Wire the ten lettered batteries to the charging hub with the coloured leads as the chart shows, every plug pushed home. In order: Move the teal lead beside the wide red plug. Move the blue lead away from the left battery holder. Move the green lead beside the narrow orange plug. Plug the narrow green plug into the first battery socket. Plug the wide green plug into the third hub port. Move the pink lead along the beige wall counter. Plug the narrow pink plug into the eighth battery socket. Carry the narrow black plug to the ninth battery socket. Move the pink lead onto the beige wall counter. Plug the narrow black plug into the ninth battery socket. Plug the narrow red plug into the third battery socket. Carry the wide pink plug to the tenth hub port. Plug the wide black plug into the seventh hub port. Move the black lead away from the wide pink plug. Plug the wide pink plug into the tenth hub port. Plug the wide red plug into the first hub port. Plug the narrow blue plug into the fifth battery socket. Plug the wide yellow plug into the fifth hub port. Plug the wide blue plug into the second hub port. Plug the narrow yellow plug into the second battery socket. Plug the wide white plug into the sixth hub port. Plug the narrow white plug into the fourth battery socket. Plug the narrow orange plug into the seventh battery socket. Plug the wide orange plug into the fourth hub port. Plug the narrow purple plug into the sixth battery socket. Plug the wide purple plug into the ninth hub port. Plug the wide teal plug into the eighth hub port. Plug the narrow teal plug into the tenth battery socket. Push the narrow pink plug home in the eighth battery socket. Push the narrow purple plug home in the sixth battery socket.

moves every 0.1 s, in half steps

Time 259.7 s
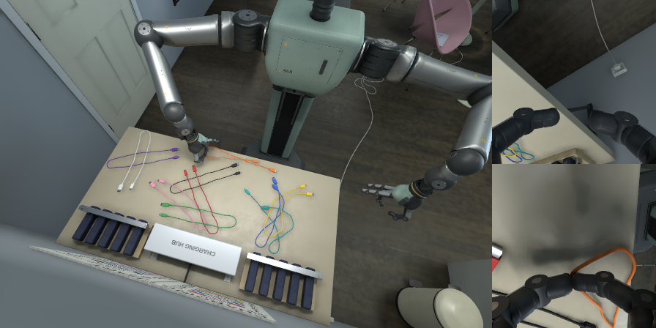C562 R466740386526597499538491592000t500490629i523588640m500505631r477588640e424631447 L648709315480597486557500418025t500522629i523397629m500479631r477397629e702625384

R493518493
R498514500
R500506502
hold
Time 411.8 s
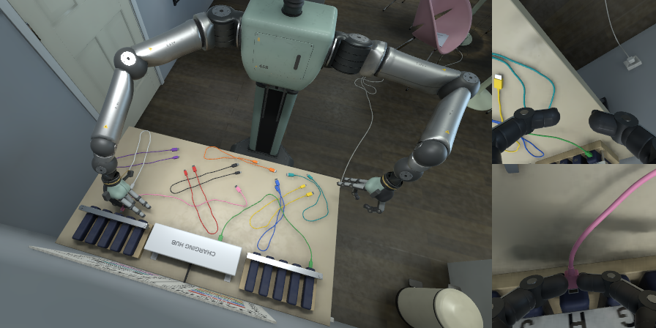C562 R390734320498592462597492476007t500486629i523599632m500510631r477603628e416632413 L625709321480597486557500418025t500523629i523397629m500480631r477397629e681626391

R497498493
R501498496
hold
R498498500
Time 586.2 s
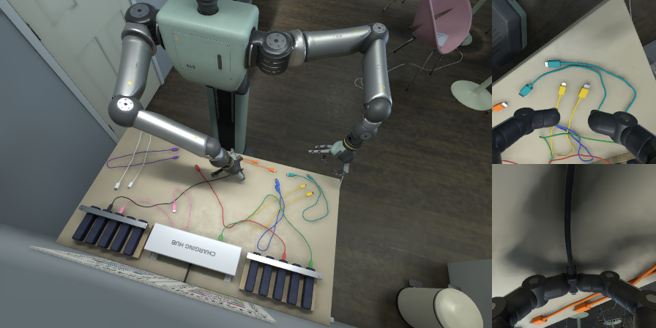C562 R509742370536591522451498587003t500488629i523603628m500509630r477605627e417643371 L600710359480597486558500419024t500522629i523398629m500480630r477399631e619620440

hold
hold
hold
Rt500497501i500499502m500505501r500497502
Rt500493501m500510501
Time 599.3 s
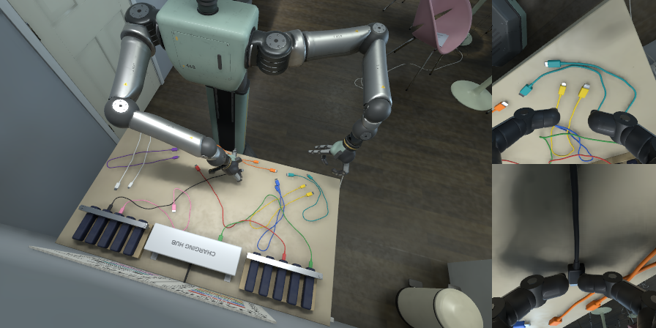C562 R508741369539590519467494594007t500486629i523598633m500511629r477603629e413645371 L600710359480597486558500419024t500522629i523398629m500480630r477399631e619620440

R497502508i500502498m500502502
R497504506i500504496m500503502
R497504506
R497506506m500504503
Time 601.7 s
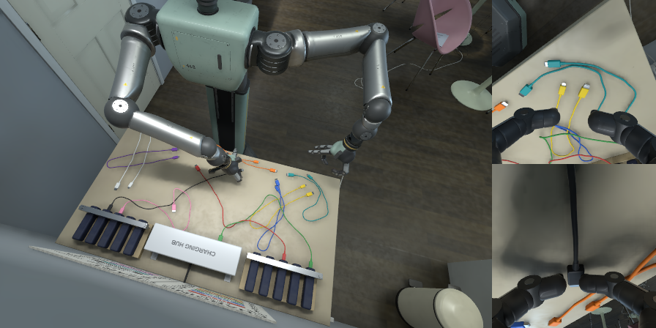C562 R507742369539590519467494594011t500484629i523602629m500512629r477602629e413645371 L600710359480597486558500419024t500522629i523398629m500480630r477399631e619620440

R496504510m500518510
Rm500518510
R499504506500500500500m500504502
R499500504m500493497
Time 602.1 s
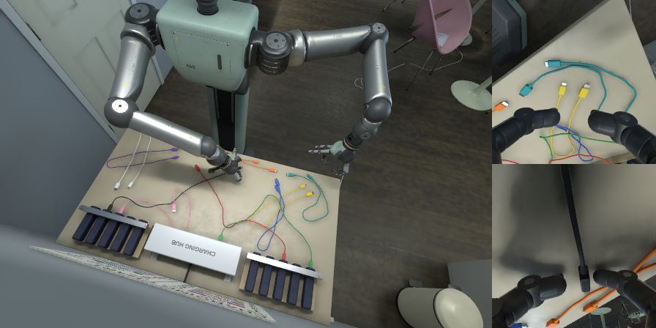C562 R507742370538590519467494594024t500484629i523602629m500526637r477602629e412645371 L600710359480597486558500419024t500522629i523398629m500480630r477399631e619621440

R499502504m500491495
R500502502m500490495
R498502502
R498502502m500496498
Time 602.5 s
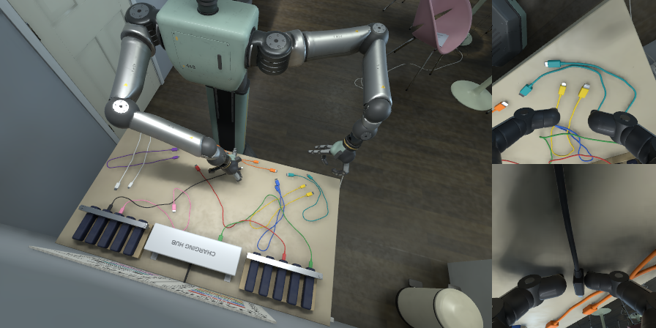C562 R507743370538590519467494594014t500484629i523602629m500516632r477602629e413646371 L600710359480597486558500419024t500522629i523398629m500480630r477399631e619620440

hold
hold
hold
hold
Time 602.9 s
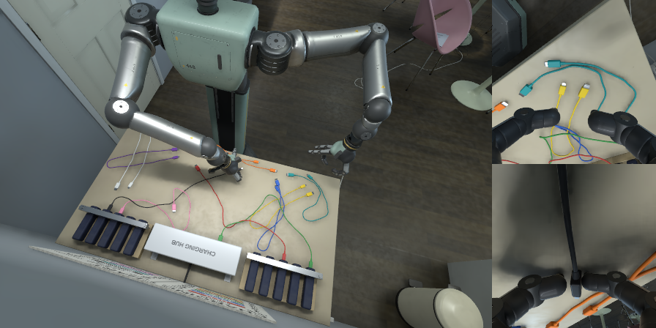C562 R507743370538590519467494594013t500484629i523602629m500514631r477602629e413646371 L600710359480597486558500419024t500522629i523398629m500480630r477399631e619620440

hold
Rt500496500m500504499 L485500477
R499498504t500493500m500507499 L469502449502498498500
R497500504m500506500 L449506421505490495500
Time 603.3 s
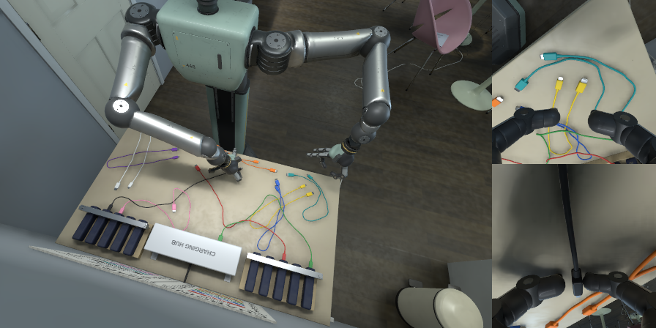C562 R507743370538590519467494594017t500482629i523602629m500517630r477602629e413646371 L597710353480597486558500419024t500522629i523398629m500480630r477399631e620621434

R495500505e502494498 L433510407505482491500
R495498507500492500500 L423512407506476489500
R495496509500484500500 L412512412508470487500
R495496509500488500500 L403518434512468486500
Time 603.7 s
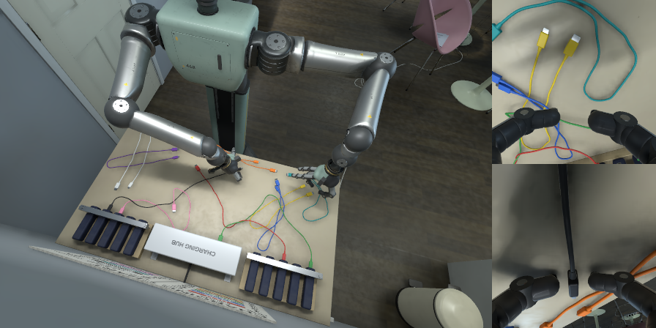C562 R506743371537590522461494592025t500478628i523602629m500520631r477602629e413644371 L581713333491599489572499430024t500522629i523398629m500480630r477399631e618626405

R495496509 L389524457513466484500
R495498509 L384526488515464484500e442526368
R497498508e502502500 L384526515516464486500e435502383
L394526544516464488500e437484399
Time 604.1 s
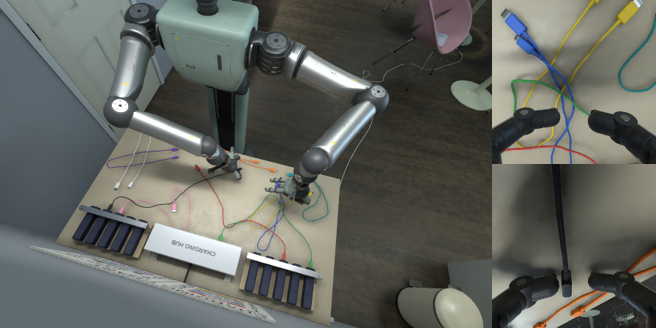C562 R506743372536590522460494591025t500477629i523602629m500520631r477602629e413644371 L557719329504600500587496451024t500522629i523398629m500480630r477399631e606631376

R499498504 L410526569516464488500e442482420
Re502500500 L433522595518466491500e454478444
L451518610519466493500e467470465
L471514619517468495500e482470483
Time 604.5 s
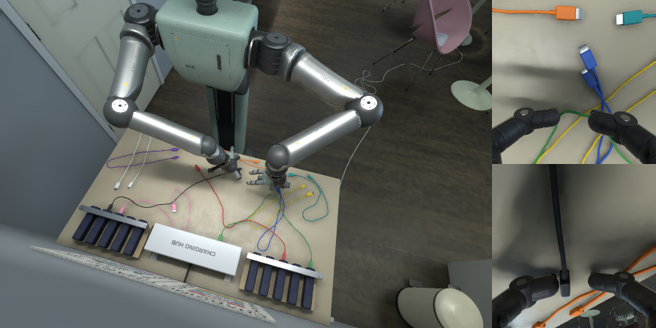C562 R506743373536590522460494591025t500477629i523602629m500520631r477602629e413644371 L543724348511598514596493474024t500522629i523398629m500480630r477399631e595625364

L483512621515474496500e496492499
L485516613512480498500e504510503
L483522599510486500500
L477528559
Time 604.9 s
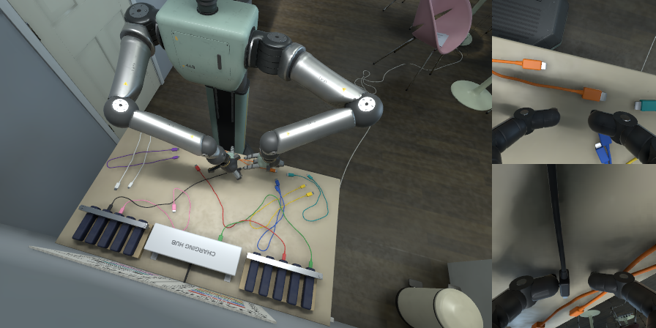C562 R506743373536590522460494591025t500477629i523602629m500520631r477602629e413644371 L540728372511596524599491489024t500522629i523398629m500480630r477399631e595626363

R498498502 L476532527
L483522507
hold
L498500502500500500500
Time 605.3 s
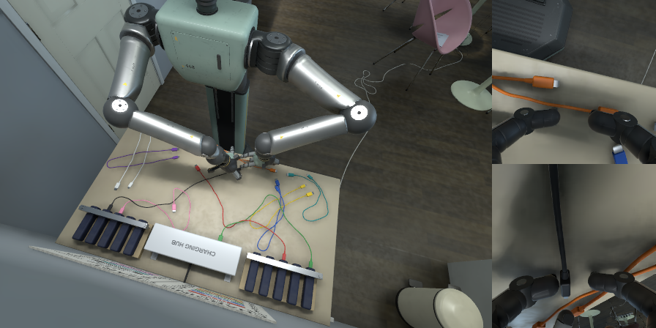C562 R505743372536590522460494591025t500477629i523602629m500520631r477602629e413644371 L536733375511596525599492489024t500522629i523398629m500480630r477399631e591628360

L499498504
hold
hold
hold
L498498502
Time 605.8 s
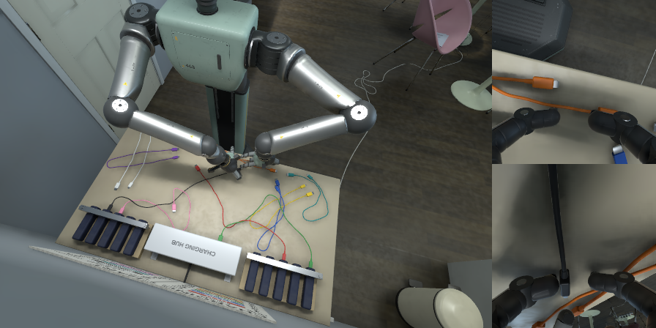C562 R506742373536590522460494591025t500477629i523602629m500520631r477602629e413644371 L536733375511596525599492489024t500522629i523398629m500480630r477399631e591629360

L496498501
hold
hold
hold
L496504499
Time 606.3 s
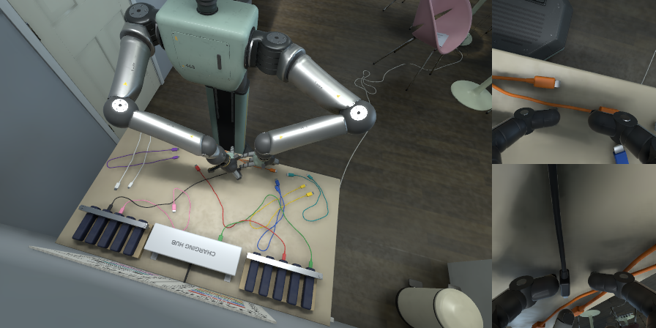C562 R506742373536590522460494591025t500477629i523602629m500520631r477602629e413644371 L536733375511596525599492489024t500522629i523398629m500480630r477399631e591628360

L495512495
L495514493
L497510495
L496508499
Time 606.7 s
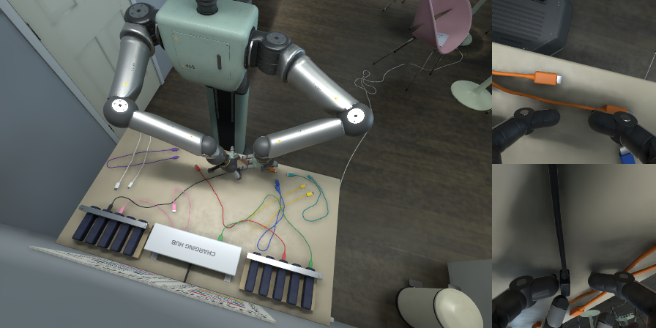C562 R506742373536590522460494591025t500477629i523602629m500520631r477602629e413644371 L535736373511596525599492489024t500522629i523398629m500480630r477399631e589630358

L497506504r500498499
L497502508r500498498
L496500512r500498498
L494498511r500499499
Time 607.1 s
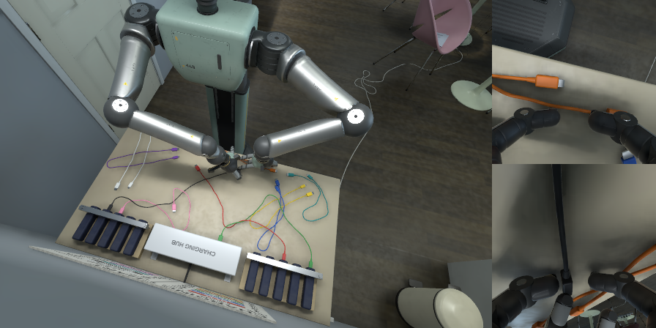C562 R506742373536590522460494591025t500477629i523602629m500520631r477602629e413644371 L535736375510596525599492489024t500522629i523398629m500480630r477397629e590630359

L494498511
hold
hold
hold
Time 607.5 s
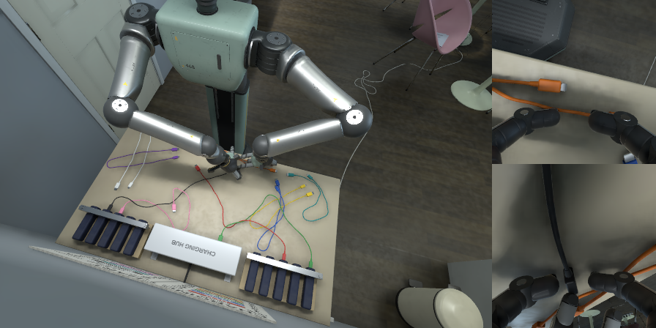C562 R506742373536590522460494591025t500477629i523602629m500520631r477602629e413644371 L534736375511596525599492489024t500522629i523398629m500480630r477396628e589631358

Lr500501501
hold
L499500504
hold
Lr500502501
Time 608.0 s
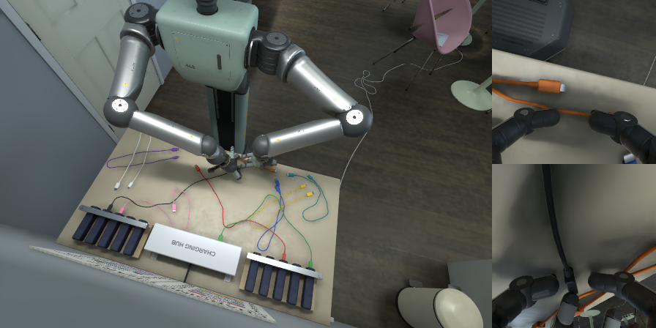C562 R506742373536590522460494591025t500477629i523602629m500520631r477602629e413644371 L535736376511596525599492489024t500522629i523398629m500480630r477396628e589631358

Lr500502502
hold
Lr500502502
hold
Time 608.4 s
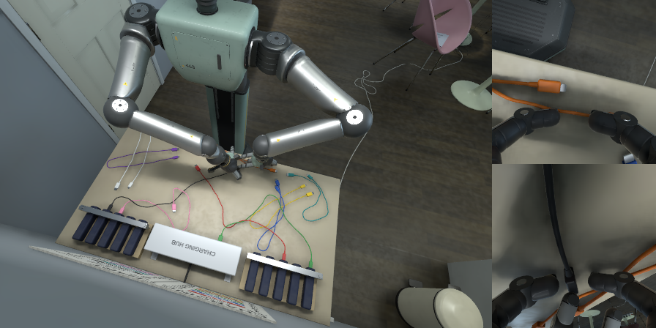C562 R506742373536590522460494591025t500477629i523602629m500520631r477602629e413644371 L535737376510596525599492489024t500522629i523398629m500480630r477396628e589631358

hold
hold
R498498502500488500500 L499492504r500502502
R497498504500480500500 L499484504
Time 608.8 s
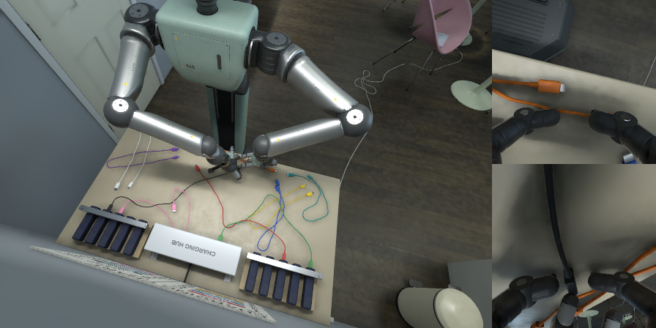C562 R505742373536590524456494590025t500477629i523602629m500520631r477602629e414643371 L535736376511596525599492489024t500522629i523398629m500480630r477397629e589630358

R497498506500486500500 L493484505
R495500507 L488488510r500500499
R495498509 L486492512r500499499
R495496509 L488496512
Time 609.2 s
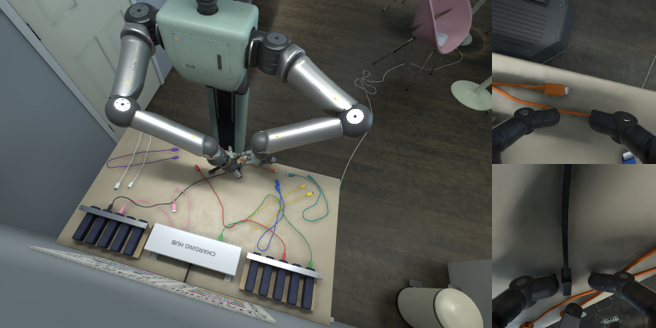C562 R505742374534590526451493587025t500477629i523602629m500520631r477602629e415642371 L533733377511596525599492489024t500522629i523398629m500480630r477399630e588630357

R495494509 L492498513
R495494509 L494500513
R495492509 L495500509e491496493
R495492509 L495500507
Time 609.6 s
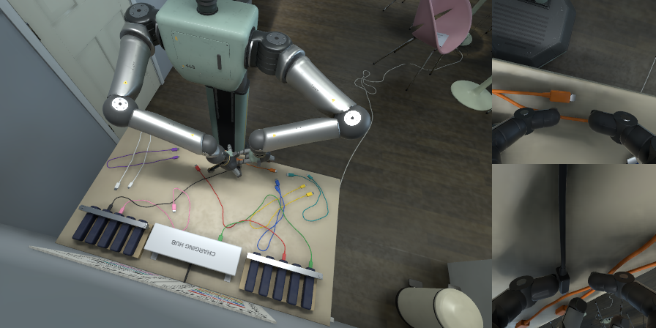C562 R504741375534590526451494587025t500477629i523602629m500520631r477602629e413642371 L532734379511596525599491489024t500522629i523398629m500480630r477397629e587630356

R494492511
R496494512
R496496510
R496496510
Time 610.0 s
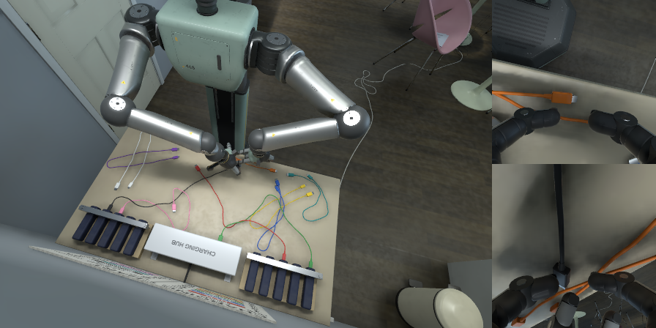C562 R503740377534590526451494587025t500477629i523602629m500520631r477602629e412642371 L531734379511596525599491489024t500522629i523398629m500480630r477397629e586630356

hold
hold
hold
hold
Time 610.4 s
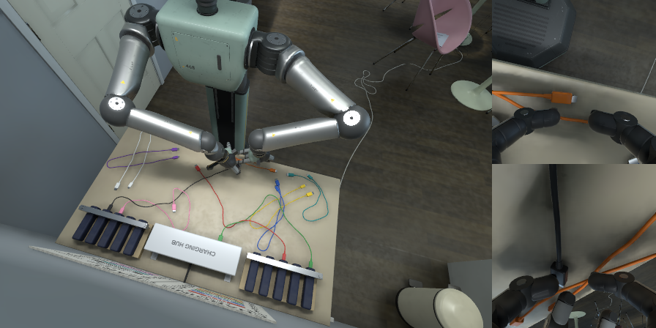C562 R503740378534590526451493587025t500477629i523602629m500520631r477602629e412642371 L531734379511596525599491489024t500522629i523398629m500480630r477397629e586630356

hold
L500504502
L502510500
L502510500
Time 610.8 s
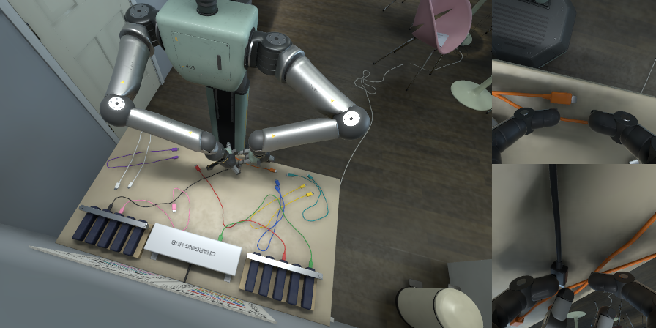C562 R503740378534590526451493587025t500477629i523602629m500520631r477602629e412642371 L532735379511596525599491489024t500522629i523398629m500480630r477397629e586630356

L502508502
L499506504
L497508506
L497508504
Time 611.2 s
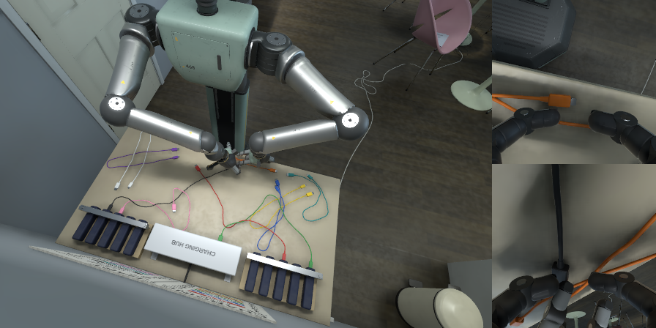C562 R503740378534590526451493587025t500477629i523602629m500520631r477602629e412642371 L532737380511596525599492489024t500522629i523398629m500480630r477397629e586631356

L497506504
hold
hold
hold
R498498498500502500500t500502500m500499500
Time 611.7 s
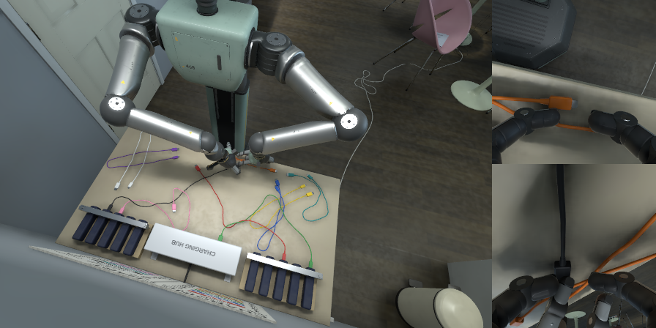C562 R503740378534590526451493587026t500477629i523602629m500520631r477602629e412642371 L532738380511596525599492489024t500522629i523398629m500480630r477397629e586632356

R499500494500506500500t500504499i500498502m500495498r500499501
R499502492t500502500i500501500m500499500r500500499
R497506491t500503499i500500501m500496498r500499500
R497508495t500506498i500495504m500492496r500497502
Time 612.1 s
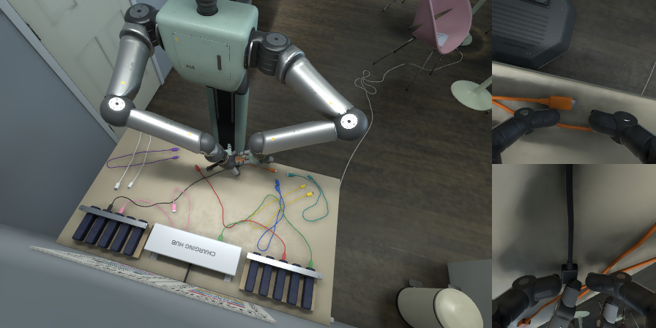C562 R503741375535590525453493588020t500480628i523603629m500518630r477600631e411642371 L532738380511596525599492489024t500522629i523398629m500480630r477397629e586632356

R498508500t500499500i500499500m500500501r500502498
Rt500499501i500502498r500502498 Lr500501500
Ri500507494r500506495
Rt500499501i500505495
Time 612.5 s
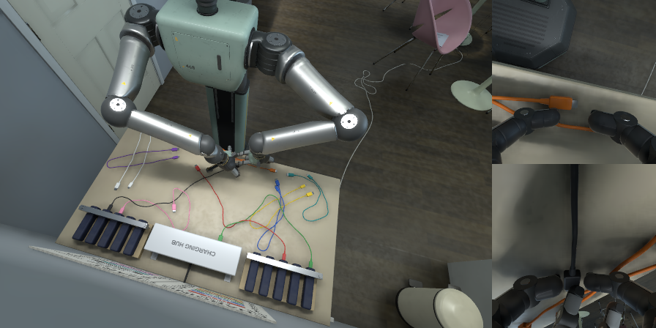C562 R503742375535590525453493588019t500480628i523600632m500517630r477597634e412643371 L532738380511596525599492489024t500522629i523398629m500480630r477398629e586632356

Ri500504496 Lr500502502
Rt500503500i500501499m500498500r500503497 Lr500501501
Rt500506500m500495500 Lr500500501
Lr500501501
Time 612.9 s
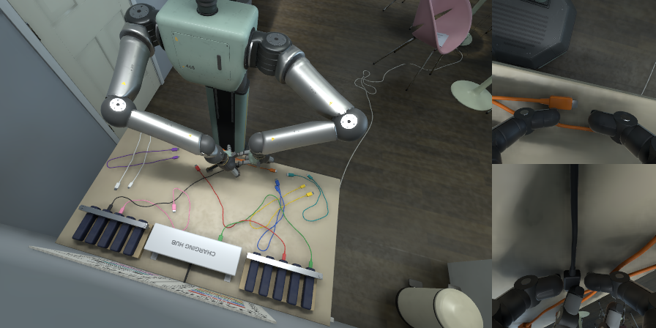C562 R503742375535590525453493588016t500482629i523603628m500516631r477601631e412643371 L532738380511596525599492489024t500522629i523398629m500480630r477398629e586632356

Rm500495500 Lr500501501
Rt500498500m500495500 Lr500500501
R500500502t500505496i500497502m500490494r500502498
Rt500511492i500494505m500481487r500499501
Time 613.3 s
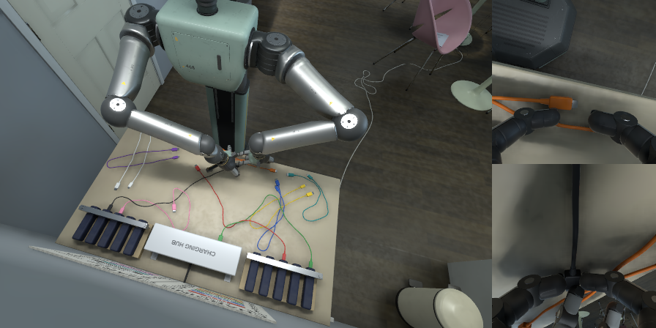C562 R503742375535590525453493588011t500484629i523602629m500512631r477599632e412643371 L532738380511596525599492489024t500522629i523398629m500480630r477397629e586632356

Ri500494505m500483488r500496503 Lr500499499
Rt500511494i500494505m500485491r500493505 Lr500499499
Rt500509496i500494505m500487493r500493505
Rt500510495i500494505m500485492r500493505
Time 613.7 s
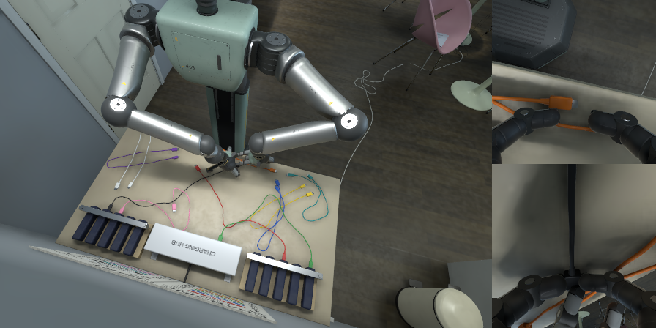C562 R503742375535590525453493588010t500484629i523597634m500512630r477593637e412643371 L532738380511596525599492489024t500522629i523398629m500480630r477397629e586632356

Rt500512493i500494505m500483489r500493504
Rt500513492i500494505m500480487r500493504
Rt500515490i500493505m500478484r500495503
Rm500477484r500494503
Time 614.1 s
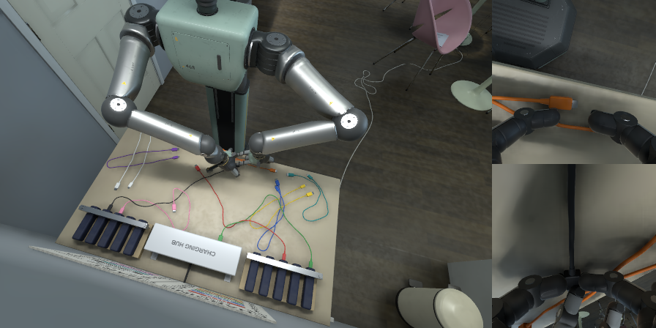C562 R503742375534590526453493588010t500484629i523596635m500512631r477585642e412643371 L532738380511596525599492489024t500522629i523398629m500480630r477397629e586632356

Rt500517490m500476483 L500494502
Rt500517489m500475482r500497501 L502486500
Rr500498501 L499476482r500500499
Rt500518488m500474480 L497466457498502500500
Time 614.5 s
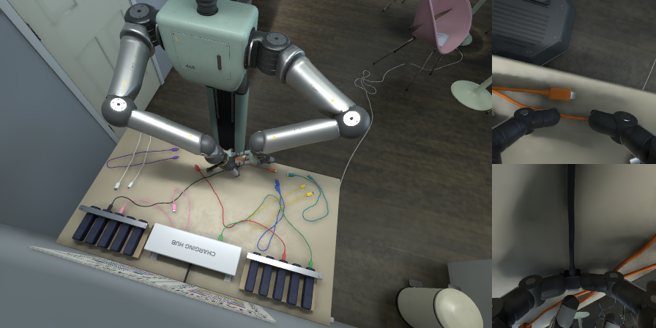C562 R503742375534590526453493588010t500485629i523595636m500512631r477581644e412643371 L532734377511596525599492489024t500522629i523398629m500480630r477399631e587630356

L502456423494510501500r500498498
R500500502t500518487m500473479r500498501 L508452396490518502500e505462505
L516452383485526504500e507458507
L521454376483528507500r500494495
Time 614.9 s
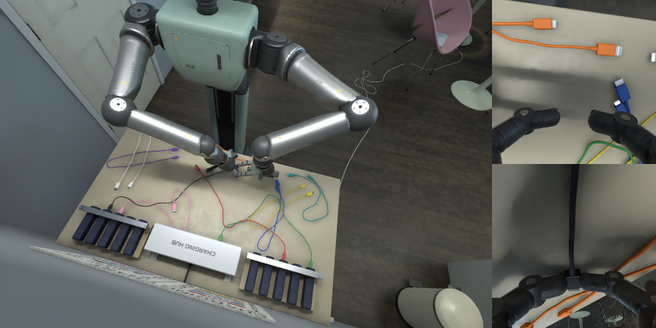C562 R503742375534590526454492588010t500485629i523594637m500512631r477579645e412643371 L534725354511598515596493474024t500522629i523398629m500480630r477400631e588622358

R501498506i500494504m500472479r500498501 L538456386483528507500r500496496
L560460398480532509500r500498498
R501496506 L586466418480536509500
L607470438480536511500
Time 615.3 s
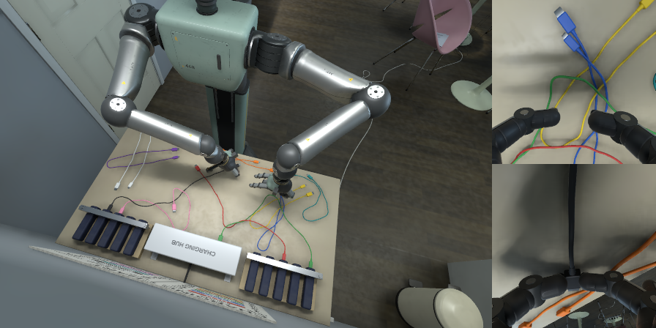C562 R503741375534590526453492588010t500485629i523592638m500512631r477578645e412642371 L548717332504600501587497451024t500522629i523398629m500480630r477397628e599620368

Rt500519487i500494504 L621476464480536513500r500501501
R500498502 L629480488482536513500
L624482523486534512500
L615482552488534512500
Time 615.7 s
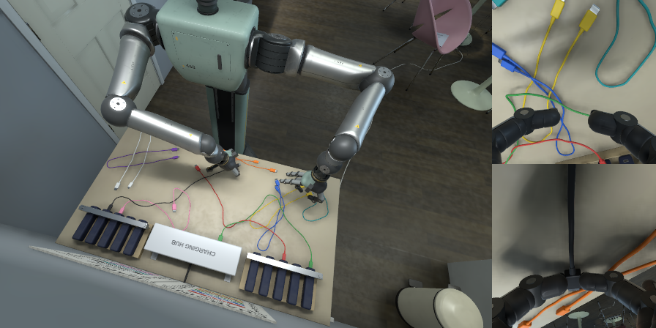C562 R503741375534590526453493588010t500485630i523591639m500512631r477578645e412642371 L575713332491599490572500430024t500522629i523398629m500480630r477398629e616629397

L600486576488530510500e528542644
L591486593490526511500e516512644
L578486597495520507500e504484628
L562486584497512504500e497466595
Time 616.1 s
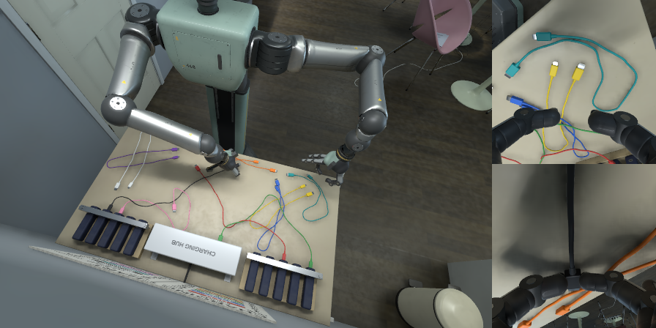C562 R503741375534590526453493588010t500485630i523590639m500512631r477578645e412642371 L594710350481597486559500419024t500522629i523398629m500480630r477398629e620633428

Re502500500 L546490566e493460570
L531494547e491464543
L516496527
Ri500497502m500472478
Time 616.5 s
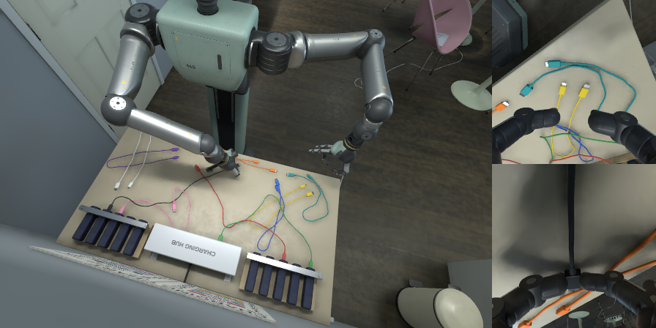C562 R503741375534590526453493588010t500485630i523590639m500512631r477578645e412642371 L600709359480597486558500418024t500522629i523398629m500480630r477398629e619626440

hold
hold
Ri500506496r500507496
Ri500515487r500517490
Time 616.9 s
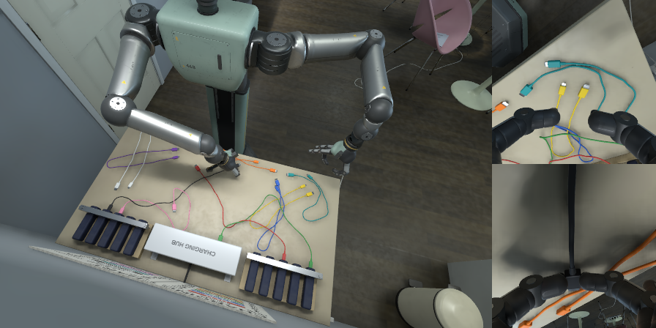C562 R503741375534590526453493588010t500485630i523592638m500512631r477580644e412642371 L600709358480597487558501418024t500522629i523398629m500480630r477398629e619626440

Ri500515487r500517490
Ri500513489r500517489
Ri500502498r500513490
Ri500497503 L500498502
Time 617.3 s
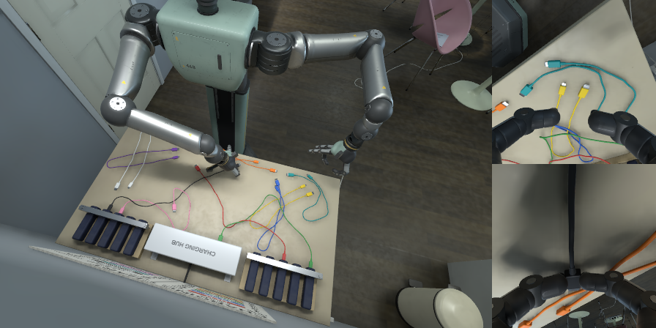C562 R503741375535590525453493588010t500485630i523605627m500512631r477601631e412642371 L600709358480597487558501418024t500522629i523398629m500480630r477398629e619626440

Ri500495505
Rr500503497
hold
hold
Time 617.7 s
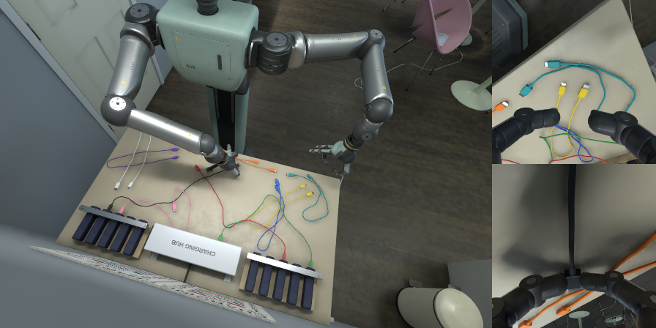C562 R503741375535590525453493588010t500485630i523601631m500512631r477602629e411642371 L600709358480597487558501418024t500522629i523398629m500480630r477398629e619626440

R496478501500502500500
R492458497500510500500
R489452492498532500500
R489456490498552500500
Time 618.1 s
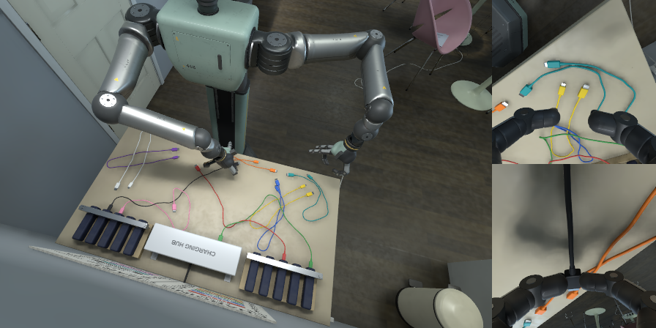C562 R501733373538591518469494595010t500485630i523601631m500512631r477602629e406640371 L600709358480597487558501418024t500522629i523398629m500480630r477398629e619626440

R490462488500562498500
R490466486500566498500e462500508
R488468484500566500500e473496506
R487470480500568500500
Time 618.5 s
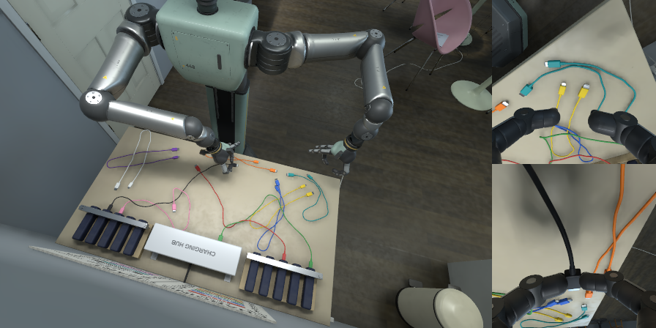C562 R499726369542591498518493598010t500485630i523601631m500512631r477602629e397640373 L600709358480597487558501418024t500522629i523398629m500480630r477398629e619626440

R483478477500568500500
R480482473498566500500
R477486468498566500500
R475488466500568500500
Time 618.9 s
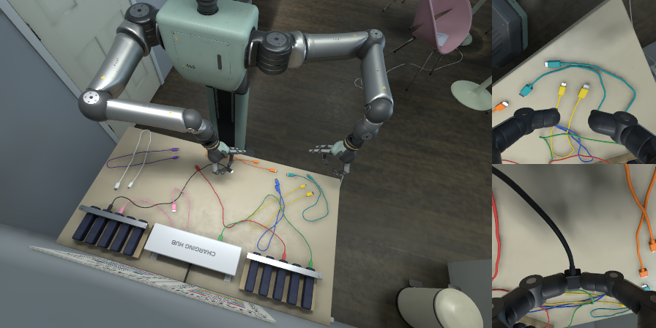C562 R494723361536591477564494576010t500485630i523601631m500512631r477602629e395641374 L600709358480597487558501418024t500522629i523398629m500480630r477398629e619626440

R473490463500568500500
R472492461498566500500e530492492
R467494454498568500500e530488490
R458498447498566500500e530474490
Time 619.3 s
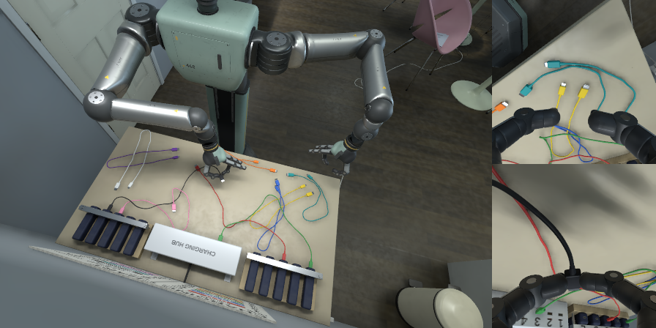C562 R487722351521590463593493535010t500485630i523601631m500512631r477602629e400639372 L600709358480597487558501418024t500522629i523398629m500480630r477398629e619626440

R451504438500562500500e524470492
R446510431500558500500e521468493
R444512431500552500500e519466495
R444510431498546500500
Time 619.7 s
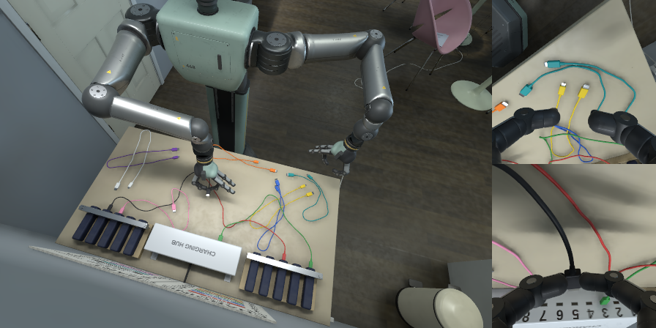C562 R475724336503591458600494494010t500485630i523601631m500512631r477602629e404632371 L600709358480597487558501418024t500522629i523398629m500480630r477398629e619626440

R458510443498528500500
R467514448500510500500
R465516436500506500500
R461520423500508500500
